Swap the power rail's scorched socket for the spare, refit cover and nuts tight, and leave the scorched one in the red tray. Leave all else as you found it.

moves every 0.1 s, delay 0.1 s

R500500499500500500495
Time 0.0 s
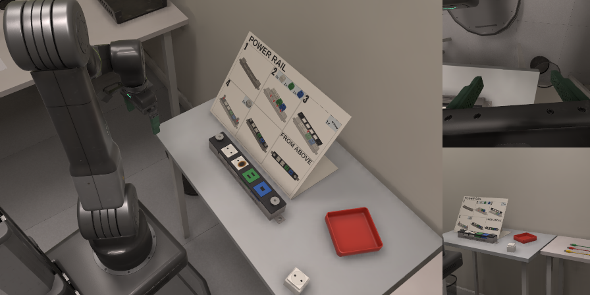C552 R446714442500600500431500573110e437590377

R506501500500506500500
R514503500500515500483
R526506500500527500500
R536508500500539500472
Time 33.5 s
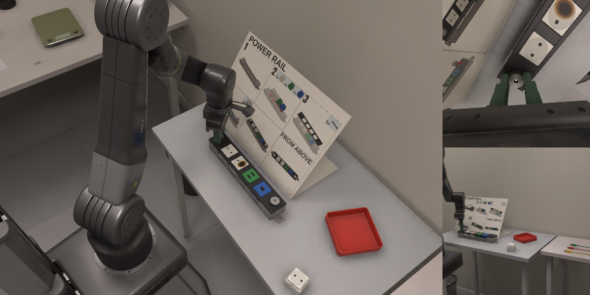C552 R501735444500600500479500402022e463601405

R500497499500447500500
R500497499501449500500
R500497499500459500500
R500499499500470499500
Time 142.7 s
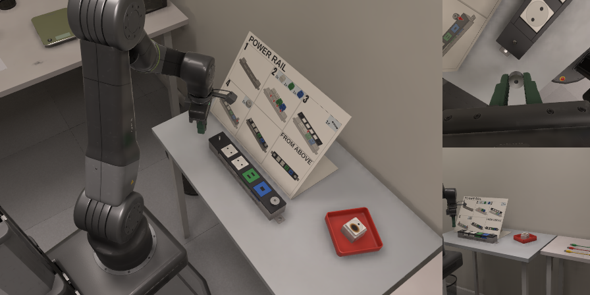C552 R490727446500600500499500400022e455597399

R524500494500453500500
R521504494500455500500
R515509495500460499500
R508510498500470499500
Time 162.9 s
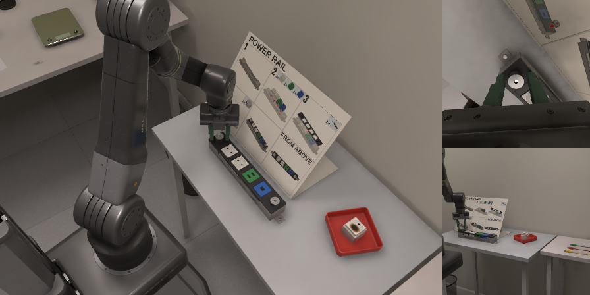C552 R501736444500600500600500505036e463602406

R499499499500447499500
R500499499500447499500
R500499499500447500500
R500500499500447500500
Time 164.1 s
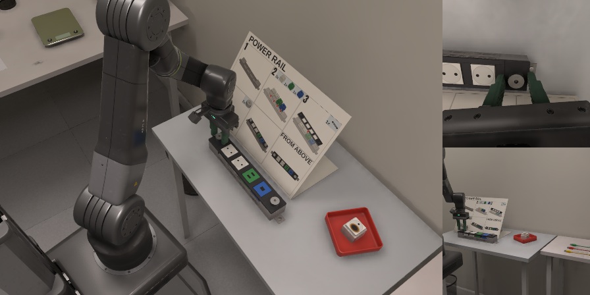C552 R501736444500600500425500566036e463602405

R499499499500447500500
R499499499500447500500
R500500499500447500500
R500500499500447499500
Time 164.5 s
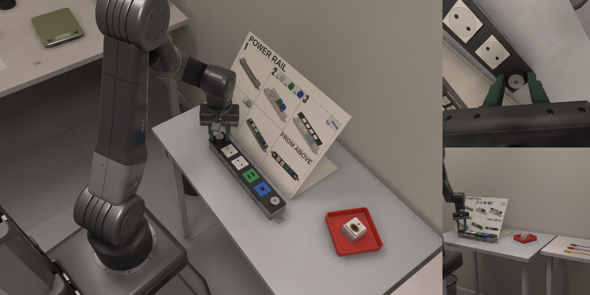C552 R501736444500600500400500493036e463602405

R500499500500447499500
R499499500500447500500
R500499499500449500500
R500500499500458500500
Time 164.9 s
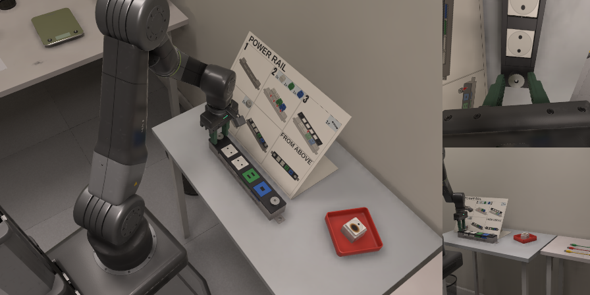C552 R501736444500600500435500424036e463602405

R500499499500470500464
R499499499500483500500
R499499499500493500500
hold
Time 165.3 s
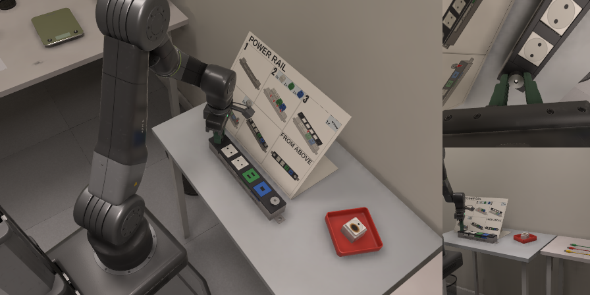C552 R501736444500600500469500405023e463602405

R500500499500501500500
R500500499500508500500
R500501499500517500500
R500501499500532500500
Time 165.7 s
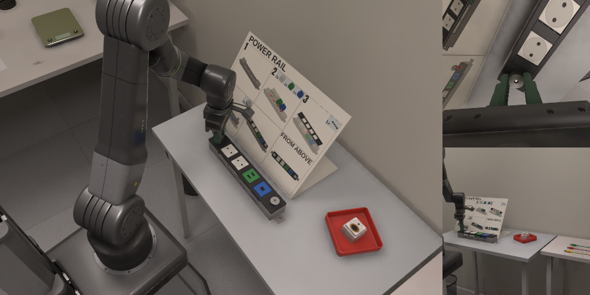C552 R501736444500600500462500408022e463602405

R500501499500546500500
R500501499500552500500
R500501499500553500500
R500501499500554500500
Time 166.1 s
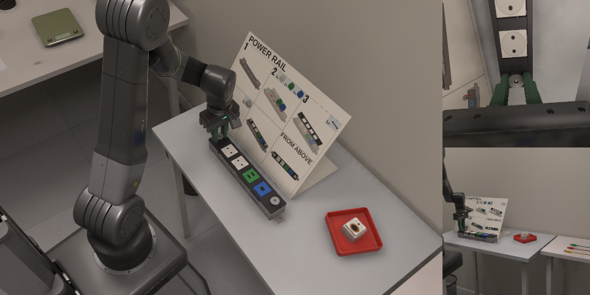C552 R501736444500600500413500451022e463602405

R500501499500554500500
R500501499500553500500
R500501499500553500500
R500501499500554500500
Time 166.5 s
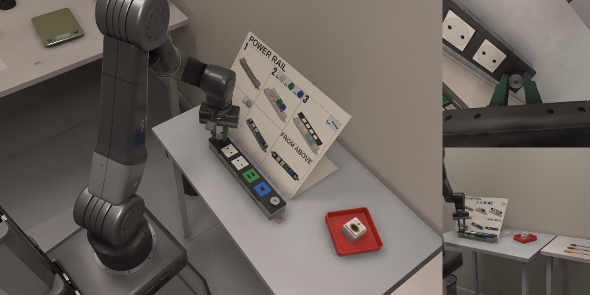C552 R501736444500600500404500527022e463602405

R500501499500554500500
R500501499500553500500
R500501499500553500500
R500501499500554500500
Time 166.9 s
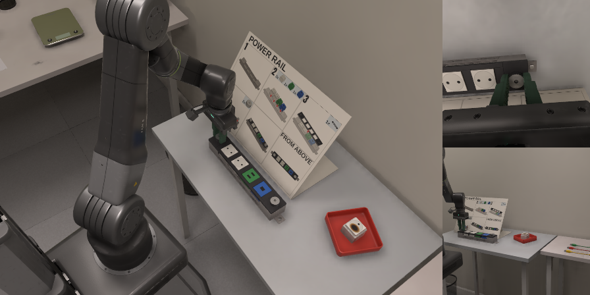C552 R501736444500600500452500588022e463602406

R500500499500554500500
R500500499500553500500
R500500499501553500500
R500500499501553500500
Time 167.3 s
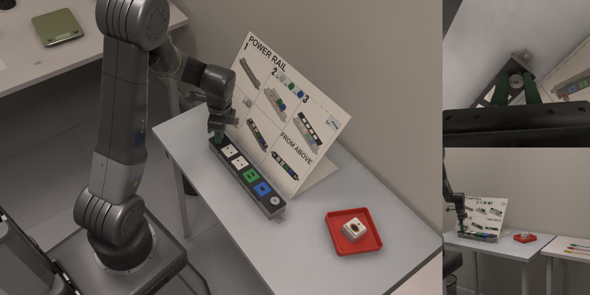C552 R501736444500600500529500596022e463602406

R500500499500553500500
R500500499500553500500
R500500499501553500500
R500500499501553500500
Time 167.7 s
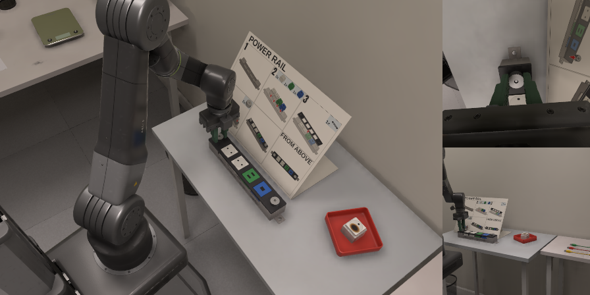C552 R501736444500600500588500547022e463602406

R500500499500552500500
R500500499500542500500
R500500499500530500514
R500500499500518500500
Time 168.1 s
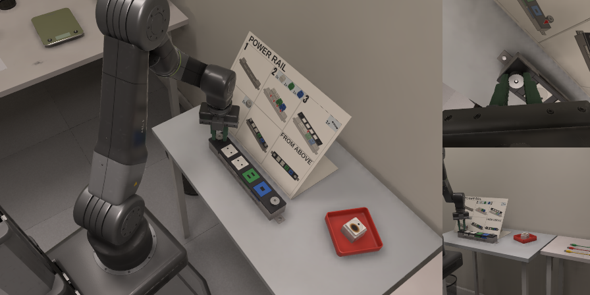C552 R501736444500600500598500481022e463602406

R500500499500508500500
hold
hold
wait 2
R499499499500492500500
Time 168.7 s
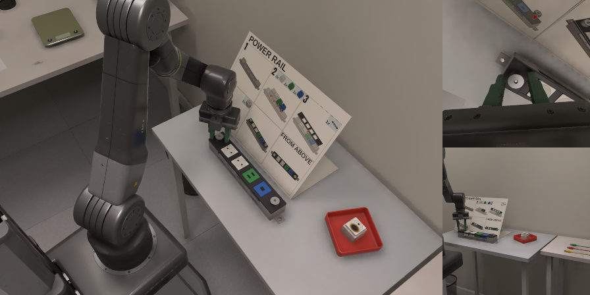C552 R501736444500600500595500469036e463602406

R499499499500482500500
R499500500500467500500
R500500500500454500500
R500499499501449500500
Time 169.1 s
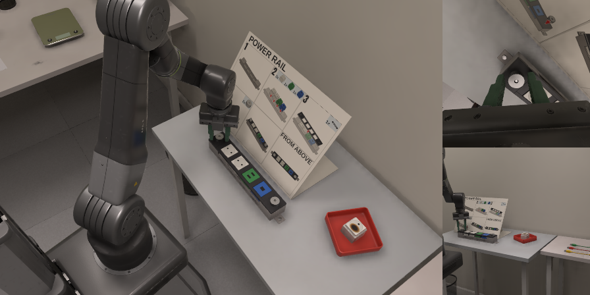C552 R501736444500600500600500496036e463602406

R500499499501448500500
R500499499500447500500
R500500499500447499500
R499500499500447500500
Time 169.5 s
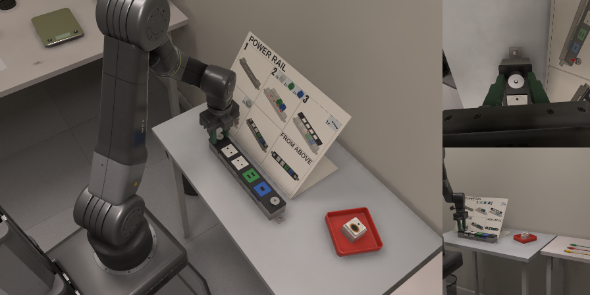C552 R501736444500600500574500567036e463602406

R499499499500447500500
R500499500500447500500
R500500499500447500500
R500500499500447500500
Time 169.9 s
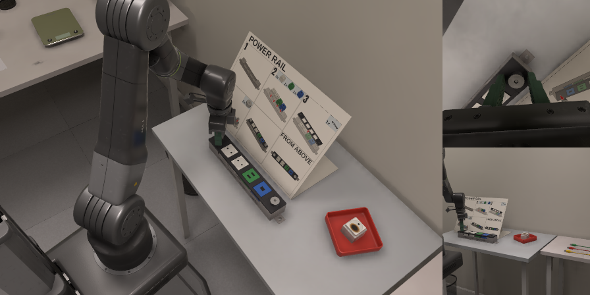C552 R501736444500600500504500600036e463602406

R500499499500447500500
R499499499500447499500
R499499499500447499500
R499500499500447500500
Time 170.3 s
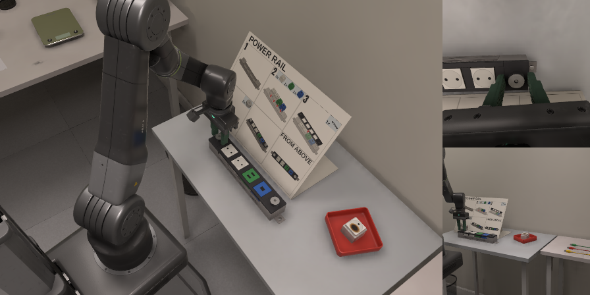C552 R501736444500600500432500573036e463602405

R500500500500447500500
R500499500500447500500
R500499499500447500500
R500499499500447500500
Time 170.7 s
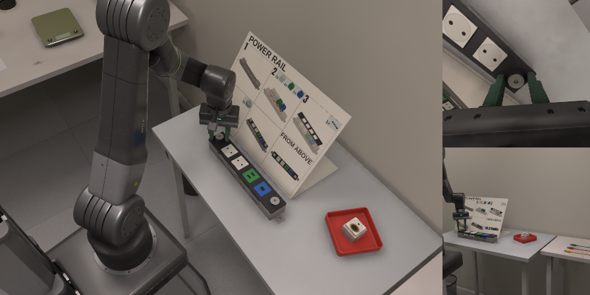C552 R501736444500600500400500502036e463602406

R500500499500447499500
R500500499500447499500
R499500499500449500500
R499499499500459500500
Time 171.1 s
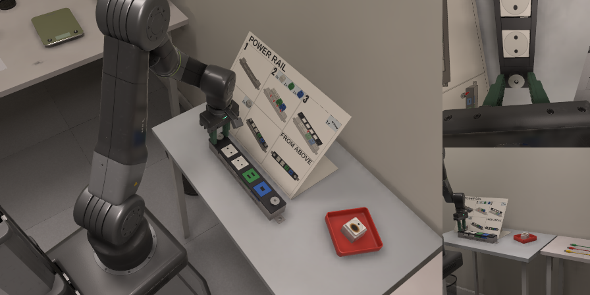C552 R501736444500600500428500430036e463602406

R500499499500470500464
R500499499500482500500
R500500500500493500500
R499500500500498500500
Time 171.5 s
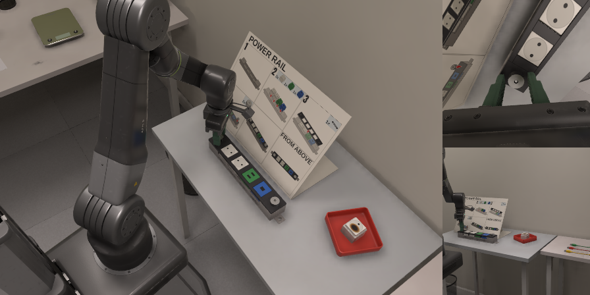C552 R501736444500600500468500405030e463602406

R499500499500501500500
R499500499500508500500
R499500499500518500500
R499500499500534500500
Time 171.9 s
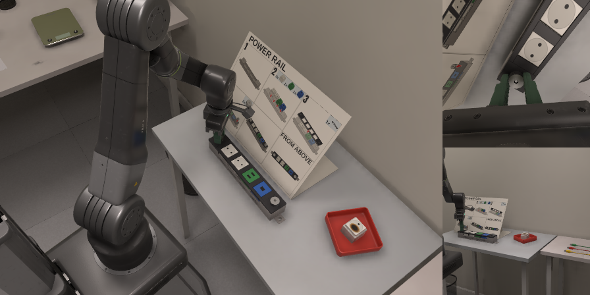C552 R501736444500600500465500406022e463602406

R499500499500548500500
R499500499500554500500
R500500499500555500500
R500500499500556500500
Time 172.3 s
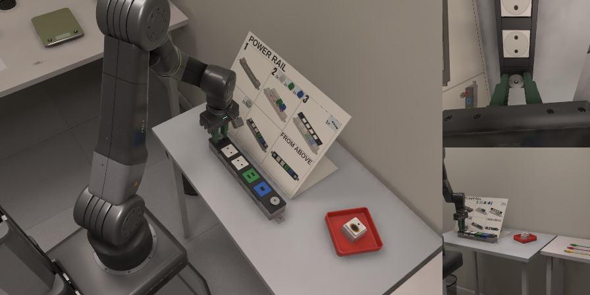C552 R501736444500600500416500445022e463602406

R500500500500556500500
R499500500500556500500
R499500500500556500500
R500500500500556500500
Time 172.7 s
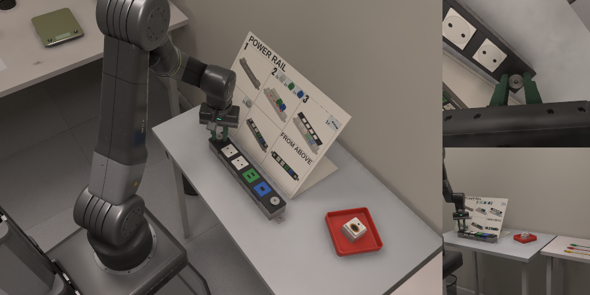C552 R501736444500600500403500525022e463602406

R500500499500556500500
R500500499500556500500
R500500499500556500500
R500499499500556500500
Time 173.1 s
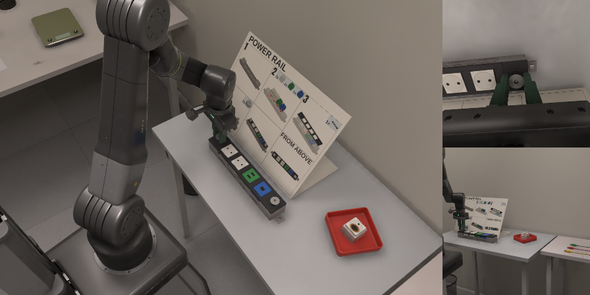C552 R501736444500600500454500589022e463602406

R500499499500555500500
R500499499500555500500
R500499499500556500500
R500499499500556500500
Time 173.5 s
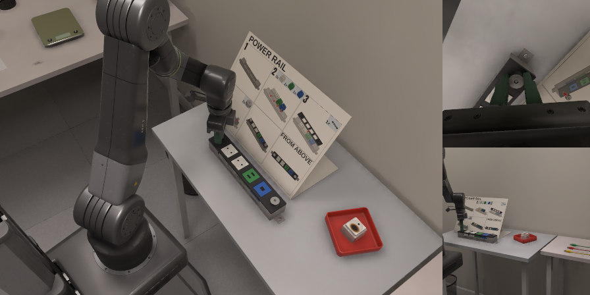C552 R501736444500600500534500594022e463602406

R500499499500554500500
R500499499500547500500
R500499499500536500500
R500499499500521500500
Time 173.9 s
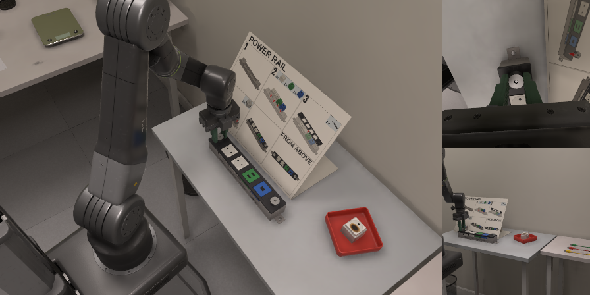C552 R501736444500600500590500544022e463602406

hold
hold
hold
R499499500501502500522
hold
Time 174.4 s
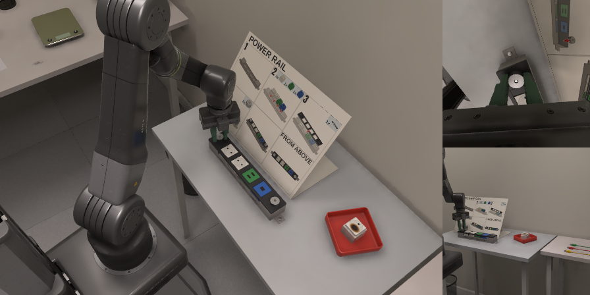C552 R501736444500600500596500528023e463602406

hold
R500499500500501500500
hold
hold
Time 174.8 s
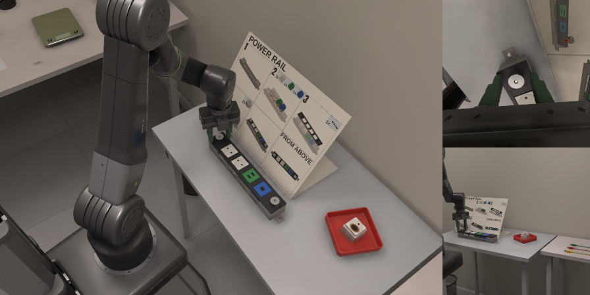C552 R501736444500600500596500527045e463602406

R499495498
R499485498
R498472497502500498507
R495461493505500496500
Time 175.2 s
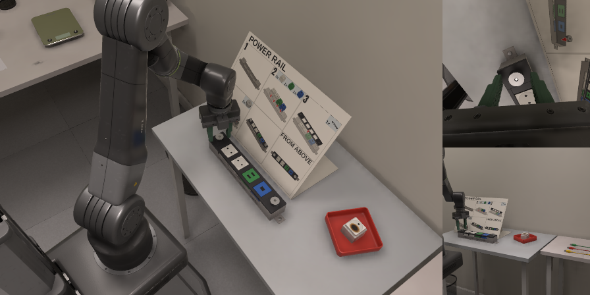C552 R501733444500600500596500526045e462600404

R490458487508500494519
R486462482511500491500
R485468480513500489531
R486471481514500490500
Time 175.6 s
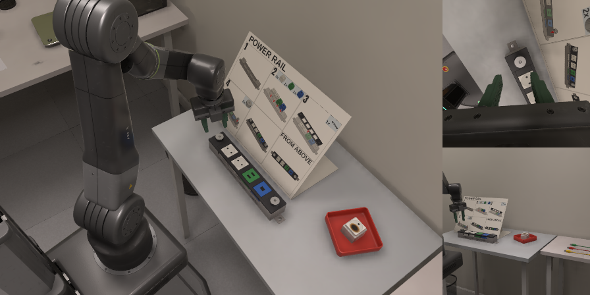C552 R497717439509599512596488526045e451592383

R488477484512500492535
R491485489508500494500
R495492494504500496500
hold
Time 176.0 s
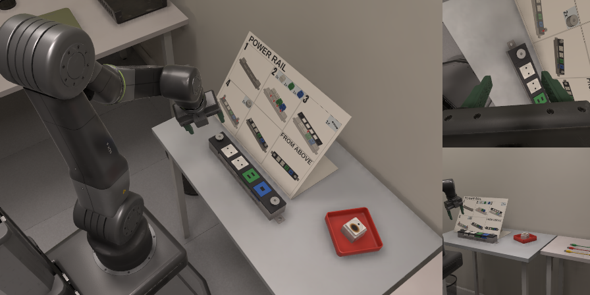C552 R492707432522593528593472522080e440589362

R500499500
hold
hold
hold
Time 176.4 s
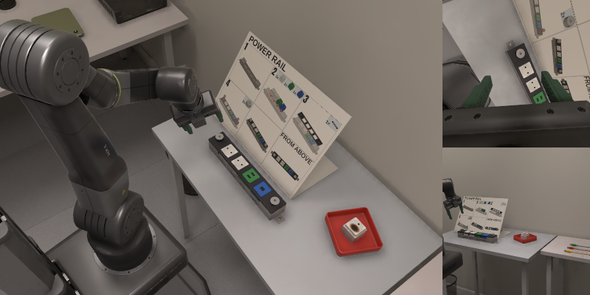C552 R492706432523593529593470522080e439589360

hold
hold
hold
hold
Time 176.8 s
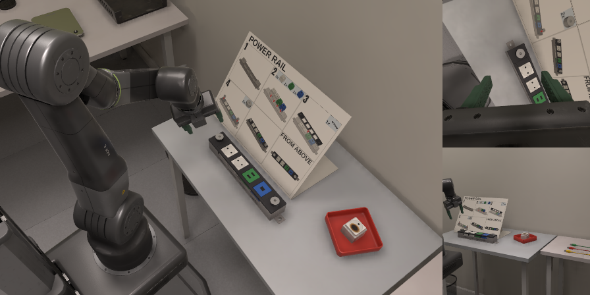C552 R492706432523593529593470522080e439589360

hold
hold
hold
hold
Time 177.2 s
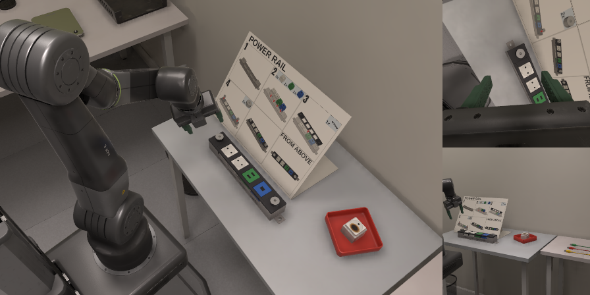C552 R492706432523593529593470522080e439589360

done
